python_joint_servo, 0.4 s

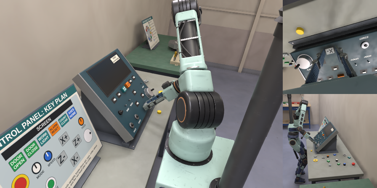R joints 65 46 -26 117 86 63 25, 257 -424 892, 71 0 -71, 0 100 0, 42. Torso joints 389. Base. Camera 68 563 1480, 20 -86 -47, -96 -28 9
arm.servo_j([1.126, 0.807, -0.445, 2.036, 1.493, 1.096, 0.433])
arm.gripper.move(0.042)
torso.move(0.389)
base.move(0.000, 0.000, 0.000)

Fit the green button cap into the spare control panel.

arm.servo_j([1.120, 0.741, -0.483, 2.052, 1.425, 1.102, 0.463])
arm.gripper.move(0.036)
